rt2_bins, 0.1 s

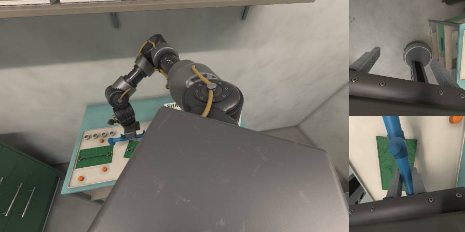R 413 -363 99, 0 0 -100, 52 -86 0, 21. L 529 332 391, 0 0 -100, 0 -100 0, 110. Base. Head -70 51. Camera 76 -71 759, 22 -59 -78, -94 -34 0

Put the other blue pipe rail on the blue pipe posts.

0 129 109 128 128 128 127 255 128 128 128 128 128 128 0 128 128 128 128 128
